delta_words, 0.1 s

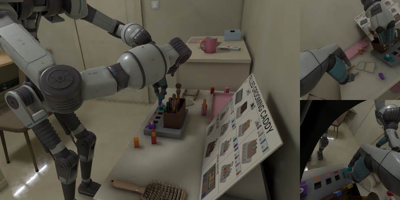R 20 406 896, -1 100 0, -47 -1 88, 6, tips 21 39 152, 24 75 154, 9 56 79. L 73 375 1094, 20 97 -11, -86 23 46, 18, tips 21 -31 153, 23 -84 154, 9 -54 93. Base. Camera 528, -3 44 90, 100 7 0

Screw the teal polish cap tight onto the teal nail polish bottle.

R right 7 down 9 away 19 ccw 3 tipright 1 close 6t502510497i502491497m500500500 L right 0 tipaway 0t500501500i499500500m500500500 B500500500
